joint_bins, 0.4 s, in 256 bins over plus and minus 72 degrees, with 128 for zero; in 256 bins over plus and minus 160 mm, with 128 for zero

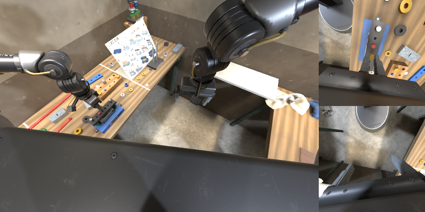R joints 121 11 -112 131 -58 13 -152, 374 -96 298, 0 0 -100, 0 100 0, 110. L joints 98 63 -119 130 -71 -11 128, 364 388 154, 0 0 -100, 43 90 0, 13. Torso joints 873. Base. Camera 114 8 700, 48 6 -88, 12 -99 0

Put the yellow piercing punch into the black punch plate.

128 128 128 128 128 128 128 255 127 128 128 128 129 127 128 1 128 128 128 128
